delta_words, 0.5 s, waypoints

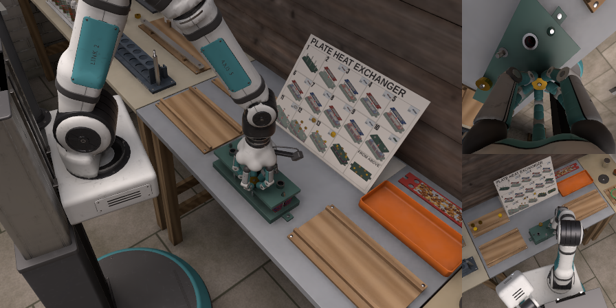R 77 797 696, 1 100 5, -92 3 -39, 22, tips 0 -17 147, 18 -5 146, 12 16 146, -12 15 147, -17 -6 147. Base. Camera 886, 1 71 70, 100 -2 0

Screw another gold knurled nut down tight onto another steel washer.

R left 1 up 2 near 1 tipaway 3 ccw 44 tipright 5 open 7t500495499i504498500m502503499r497504499l496499499 B500500500
